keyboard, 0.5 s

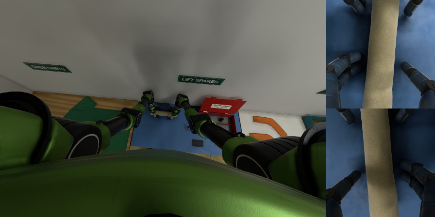R 62 993 357, -37 93 5, 12 -1 99, 71, tips 0 -45 146, 12 43 146, -12 43 147. L -47 992 369, 37 93 -5, -12 0 -99, 72, tips 0 45 146, 12 -43 147, -12 -44 146. Base. Camera 1014, 0 92 39, 100 0 0

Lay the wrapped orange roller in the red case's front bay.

R> x36 thumb 0 20 0 index 0 -20 0 middle 0 -19 -1 L> x32 thumb 0 -16 0 index 0 15 0 middle 0 15 0
